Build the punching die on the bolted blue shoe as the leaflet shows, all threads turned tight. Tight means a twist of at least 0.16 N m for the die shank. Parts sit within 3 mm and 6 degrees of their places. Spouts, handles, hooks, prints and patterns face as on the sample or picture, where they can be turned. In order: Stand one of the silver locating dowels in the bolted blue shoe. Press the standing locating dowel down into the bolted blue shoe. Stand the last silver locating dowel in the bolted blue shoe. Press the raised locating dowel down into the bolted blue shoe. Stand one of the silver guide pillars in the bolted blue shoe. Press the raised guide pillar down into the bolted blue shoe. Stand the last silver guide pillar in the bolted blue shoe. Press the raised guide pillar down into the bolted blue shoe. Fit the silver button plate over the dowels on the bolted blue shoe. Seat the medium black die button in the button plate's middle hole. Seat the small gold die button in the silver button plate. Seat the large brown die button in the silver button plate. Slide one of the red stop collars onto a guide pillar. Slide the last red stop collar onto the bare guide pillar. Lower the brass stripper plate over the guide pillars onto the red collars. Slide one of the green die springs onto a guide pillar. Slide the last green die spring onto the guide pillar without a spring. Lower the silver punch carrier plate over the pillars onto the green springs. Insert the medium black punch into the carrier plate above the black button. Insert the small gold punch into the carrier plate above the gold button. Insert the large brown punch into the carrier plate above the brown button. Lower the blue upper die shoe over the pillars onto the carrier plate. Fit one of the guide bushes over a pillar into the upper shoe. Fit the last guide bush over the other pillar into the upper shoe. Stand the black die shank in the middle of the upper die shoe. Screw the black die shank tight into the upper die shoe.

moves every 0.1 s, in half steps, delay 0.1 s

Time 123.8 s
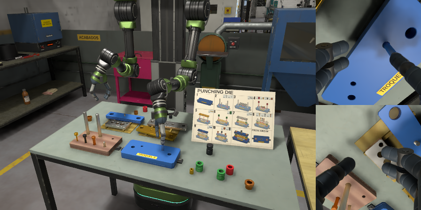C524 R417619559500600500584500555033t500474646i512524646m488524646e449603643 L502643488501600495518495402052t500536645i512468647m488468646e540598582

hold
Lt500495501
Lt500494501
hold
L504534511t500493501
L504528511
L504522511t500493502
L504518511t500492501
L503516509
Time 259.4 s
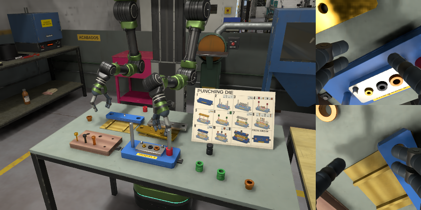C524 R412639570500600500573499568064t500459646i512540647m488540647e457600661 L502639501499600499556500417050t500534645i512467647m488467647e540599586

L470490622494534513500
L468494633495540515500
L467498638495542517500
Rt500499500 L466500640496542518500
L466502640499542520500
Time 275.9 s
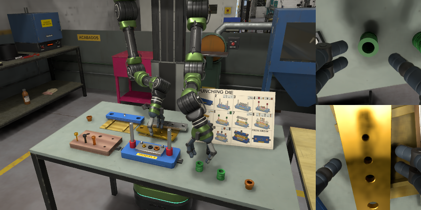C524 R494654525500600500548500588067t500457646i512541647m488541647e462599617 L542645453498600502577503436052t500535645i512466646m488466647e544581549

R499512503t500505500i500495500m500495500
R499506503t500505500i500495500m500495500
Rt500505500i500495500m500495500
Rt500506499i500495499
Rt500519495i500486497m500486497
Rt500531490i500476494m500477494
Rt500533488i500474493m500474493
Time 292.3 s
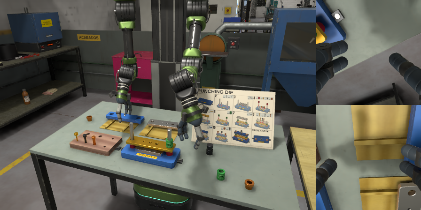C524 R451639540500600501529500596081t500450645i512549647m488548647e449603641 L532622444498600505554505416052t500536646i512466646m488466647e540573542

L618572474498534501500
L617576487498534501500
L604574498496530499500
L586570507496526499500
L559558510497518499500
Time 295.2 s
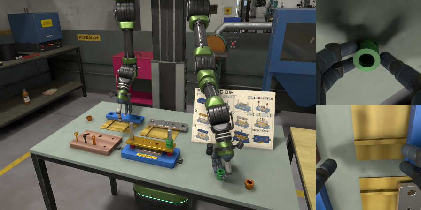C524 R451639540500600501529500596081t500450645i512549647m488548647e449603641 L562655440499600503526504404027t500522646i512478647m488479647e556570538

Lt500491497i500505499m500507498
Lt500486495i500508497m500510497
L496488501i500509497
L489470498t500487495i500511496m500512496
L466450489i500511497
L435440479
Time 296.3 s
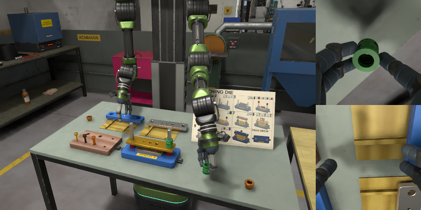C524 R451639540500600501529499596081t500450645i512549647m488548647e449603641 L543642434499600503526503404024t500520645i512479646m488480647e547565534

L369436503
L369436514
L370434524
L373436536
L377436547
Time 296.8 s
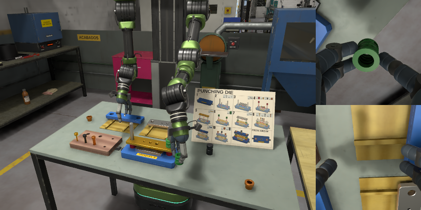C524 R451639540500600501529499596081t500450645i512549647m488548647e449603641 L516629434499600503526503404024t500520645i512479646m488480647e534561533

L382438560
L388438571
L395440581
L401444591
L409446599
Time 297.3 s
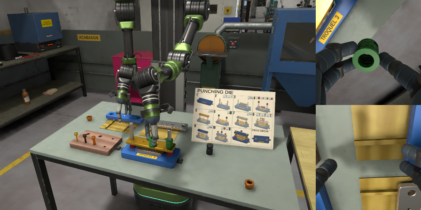C524 R451639540500600501529499596081t500450645i512549647m488548647e449603641 L492617446499600503526503404024t500520645i512479646m488480647e524566540

L416450607
L425454615
L431458621
L444464621
L456472612
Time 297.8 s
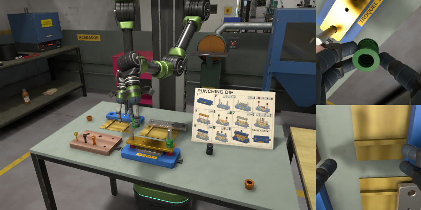C524 R450639540500600501529499596081t500450645i512549647m488548647e449603641 L476608465499600503526503404024t500520645i512479646m488480647e517574552

L469484595
L480494573
L490500548
L497502527
hold
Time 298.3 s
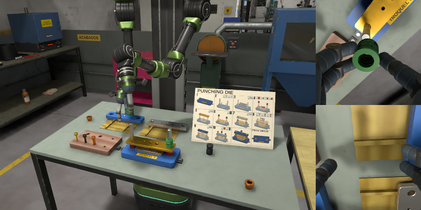C524 R450639540500600500529500596081t500450645i512549647m488548647e449603641 L468604486499600503526503404024t500520645i512479646m488480647e515580562

hold
L501498502
hold
Lt500489496i500511496
hold
L503498501
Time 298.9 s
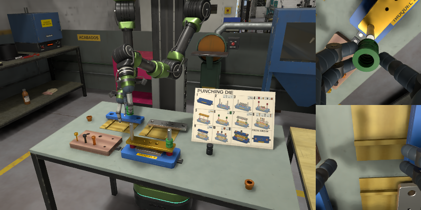C524 R450639540500600500529499596081t500450645i512549647m488548647e449603641 L467604487499600503526503404024t500520645i512479646m488480647e515581563

L504500501
hold
hold
hold
L503510501
L502524499502500499500
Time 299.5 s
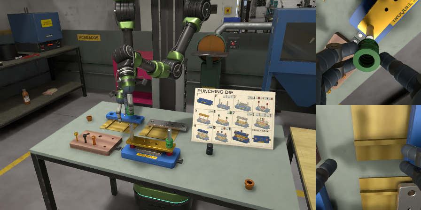C524 R450639540500600501529499596081t500450645i512549647m488548647e449603641 L468604487499600503526503404024t500521645i512479646m488480647e515581563

L502536499
L501542497
L502542499
L501538502
L501536502
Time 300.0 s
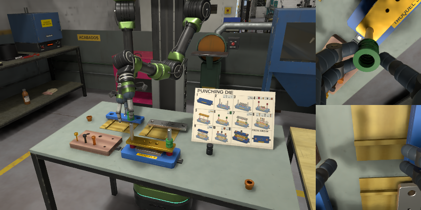C524 R450639540500600501529499596081t500450645i512549647m488548647e449603641 L468610486500600504526504404024t500521645i512479646m488480647e516582563

L501532504
hold
L501510502
L501502502
hold
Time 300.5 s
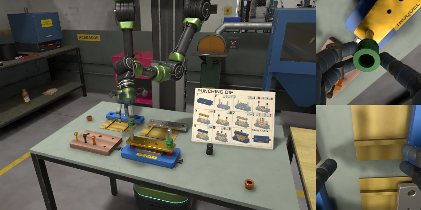C524 R450639540500600500529500596081t500450645i512549647m488548647e449603641 L468617486500600504526504404024t500521645i512479646m488480647e517583565

hold
L501514502
L501532502
L501554504
L501566504
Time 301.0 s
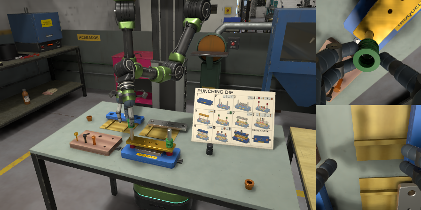C524 R450639540500600500529500596081t500450645i512549647m488548647e449603641 L468620486500600504526504404024t500521645i512479646m488480647e518583565

L501572504
L501568504
L503558503
L503544503
L503526503
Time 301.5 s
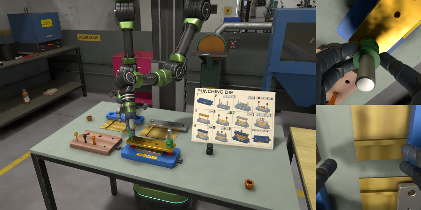C524 R450639540500600500529500596081t500450645i512549647m488548647e449603641 L468634487500600505526504404024t500521645i512479646m488480647e519585567

hold
hold
hold
L501498502
Lt500491498i500508498m500508498
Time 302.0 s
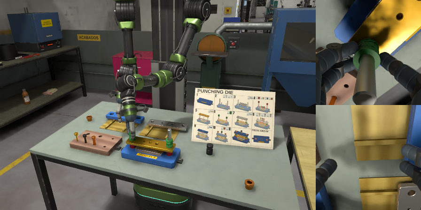C524 R450639540500600500529500596081t500450645i512549647m488548647e449603641 L468636487500600504526504404024t500521645i512479646m488480647e519585567

Lt500497499i500503499m500503499
Lt500501500i500499500m500499500
Lt500502500i500498500m500498500
Lt500503500i500497500m500497500
Lt500504500i500496500m500496500
Lt500506500i500494500m500493500
Li500496500
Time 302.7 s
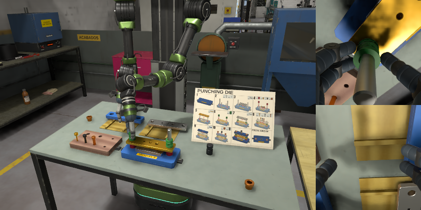C524 R450639540500600501529499596081t500450645i512549647m488548647e449603641 L468636487500600504526504404031t500525645i512476646m488477647e519585567

hold
hold
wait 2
L501476502
L501452502
L501422502
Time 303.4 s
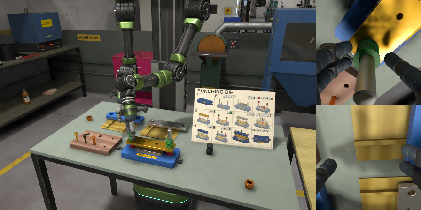C524 R450639540500600501529499596081t500450645i512549647m488548647e449603641 L468636487500600504526504404041t500529645i512472646m488471647e519585567

L505404502
L522396507
R505496502 L543398512500498500500
R520488503 L574418522500496500500
R544480505 L600436527500496500500
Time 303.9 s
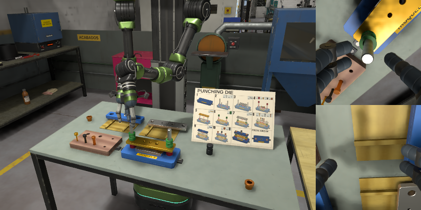C524 R450639540500600501529499596081t500450645i512549647m488548647e449603641 L470618487499600504527504404041t500529645i512472646m488471647e519585566

R576480509 L618454531500494500500
R603486513 L627462532499494498500
R624496514 L629468534499494498500
R635504514 L629472534499494498500
R640510515 L628474534499494498500
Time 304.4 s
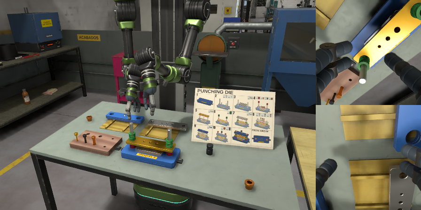C524 R466636542500600500529500596081t500450645i512549647m488548647e449603639 L493607493499600503530503405041t500529645i512472646m488471647e530592572

R642514516 L628476534499494498500
R640522517 L628476534497494499500
R636526516 L628478536497494499500
R621530515 L628480536499494498500
R603532513 L628482536499494498500
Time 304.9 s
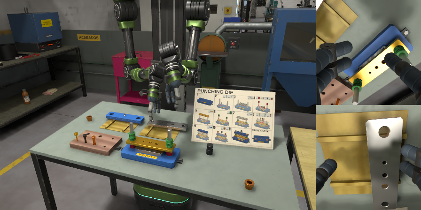C524 R494640545499600500529500596081t500450645i512549647m488548647e454602633 L519602499499600502534502406041t500529645i512472646m488471647e542597579

R576532510 L626486535499494498500
R551530507 L621490534497494499500
R527520505 L610494532
L595498527499496498500
L571506521
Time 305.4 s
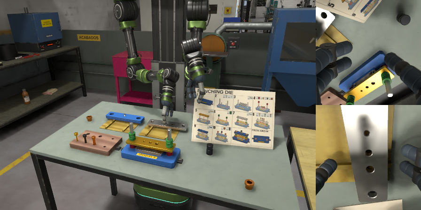C524 R510646546500600501529500596081t500450645i512549647m488548647e460601628 L545600506499600500538501407041t500529645i512472646m488471647e551600587

R499500503 L548512514499498498500
L527510509
hold
hold
hold
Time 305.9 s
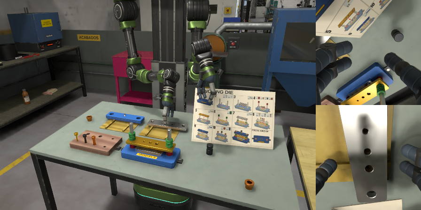C524 R510647546500600501529500596081t500450645i512549647m488548647e460601628 L555602508500600500539500408041t500529645i512472646m488471647e553601591

hold
hold
hold
R497498503 L495498504
hold
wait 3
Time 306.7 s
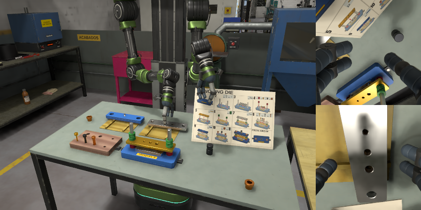C524 R510647546500600501529500596081t500450645i512549647m488548647e460601628 L555602509500600500539500408041t500529645i512472646m488471647e553601591

R498510501498502501500t500504500i500496500m500496500
R498520501t500505500
R498532501t500505500i500496500m500495500
R499536503500502500500t500505500i500495500m500495500
R499534503t500505500i500495500m500495500
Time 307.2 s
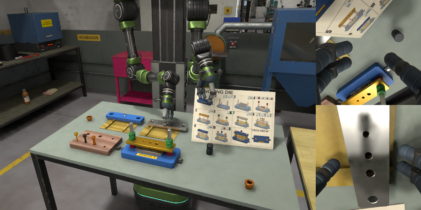C524 R510650546500600500530500595072t500455645i512545647m488544647e460601628 L555602509500600500539500408041t500529645i512472646m488471647e553601591

R499528503t500505500i500495500m500495500
R499520503t500505500i500495500m500495500
R499514503t500505500i500495500m500495500
Rt500505500i500495500m500495500
Rt500501500i500495500m500495500
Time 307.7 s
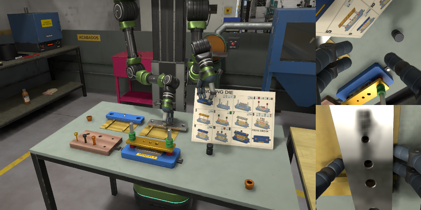C524 R510655546500600500531500595059t500462645i512538647m488537647e460601629 L555602509500600500539500408041t500529645i512472646m488471647e553601591

Ri500499500m500499500
Rt500513497i500491498m500490498
Rt500526493i500481496m500481496
Rt500535488i500474493m500473493
R499498503
R499492503t500534489i500473493m500472493
R499484503t500533489
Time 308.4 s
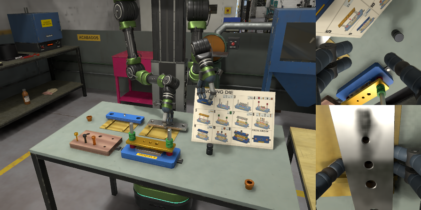C524 R510656546500600500531500595054t500465644i512536646m488536646e459601629 L555602509500600500539500408041t500529645i512472646m488471647e553601591

R499476503
R499462496
R498444488
R492428471
R486408450
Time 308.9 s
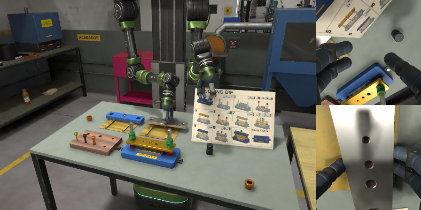C524 R510651545500600500531500595054t500465644i512536646m488536647e460601628 L555602509500600500539500408041t500529645i512472646m488471647e553601591

R478400427
R471400410498502501500
R467406399
R463410392500502500500
R463414388500502500500
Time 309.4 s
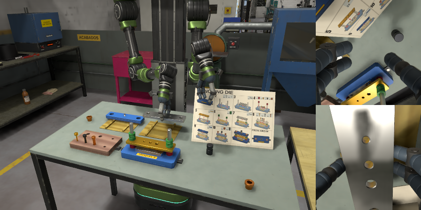C524 R505633528500600500531500595054t500465644i512536646m488536647e464598618 L555602508500600500539500408041t500529645i512472646m488471647e553601591

R463418388
R463424386
R462428384497502499500
R461432382
R460438380
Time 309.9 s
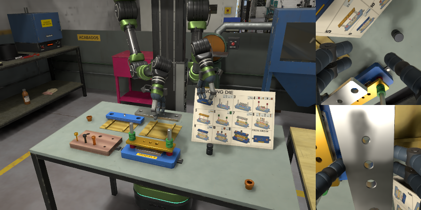C524 R498621507500600501532500595054t500465644i512536646m488536647e469590598 L555602508500600500539500408041t500529645i512472646m488471647e553601591

R461448387498502501500
R464462396
R472480419
R480500446
R487508471
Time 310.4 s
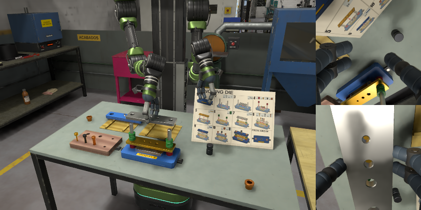C524 R490613482500600501533500594054t500465644i512536646m488536647e470577580 L555602508500600500539500408041t500529645i512472646m488471647e553601591

hold
hold
hold
hold
hold
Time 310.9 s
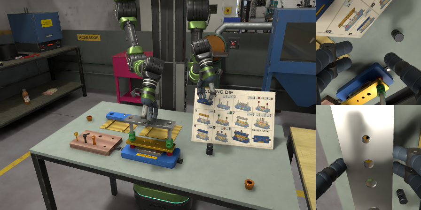C524 R489615479500600500533500594054t500465644i512536646m488536647e469575577 L555602509500600500539500408041t500529645i512472646m488471647e553601591

hold
hold
R499488504
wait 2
R499492504
R499498503502502499500
R498504501
R498510501504502499500
